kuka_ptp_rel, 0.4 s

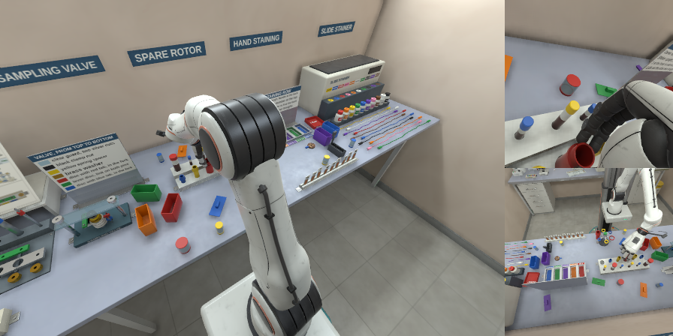R joints -3 18 104 -58 50 70, 681 -58 101, 1 0 -100, 64 -77 0, 30, tips 21 38 177, 34 90 178, 9 89 179, -14 57 94, -30 55 85. Torso joints 433. Base. Head -32 45. Camera 11 114 702, 60 -37 -70, -52 -85 0

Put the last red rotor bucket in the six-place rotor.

GRIP(12.8)
SET_thumb({thumb_x 3.0, thumb_y 23.5, thumb_z -6.9})
SET_index({index_x -1.7, index_y -7.9, index_z -3.2})
SET_middle({middle_x 0.0, middle_y -10.0, middle_z -5.2})
SET_ring({ring_x 0.1, ring_y 0.5, ring_z -3.6})
SET_little({little_x 0.5, little_y 0.0, little_z -3.1})
